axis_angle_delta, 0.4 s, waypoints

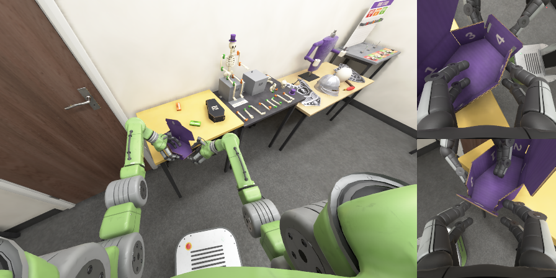R 535 3 849, 28 69 -67, 92 -38 0, 57, tips 18 -36 147, 18 37 147, -18 35 147, -18 -35 147. L 566 100 847, -9 -57 -82, -99 14 1, 62, tips 18 39 147, 18 -39 147, -18 -40 146, -18 39 147. Base. Camera 105 -12 1517, 61 -10 -78, -16 -99 0

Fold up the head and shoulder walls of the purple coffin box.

right position: 0.1 0.0 -0.1; rotation: 0.03 0.30 -0.95 0.7; gripper: 5.4; thumb: 0.0 0.1 0.0; index: 0.0 -0.2 0.0; middle: 0.0 0.0 0.0; ring: 0.0 0.0 0.0
left position: -0.4 -0.1 -0.9; rotation: -0.01 1.00 -0.02 2.1; gripper: 6.1; thumb: 0.0 -0.2 0.0; index: 0.0 0.0 0.0; middle: 0.0 0.2 0.2; ring: 0.0 0.0 0.0
base: 0.0 0.0 0.0
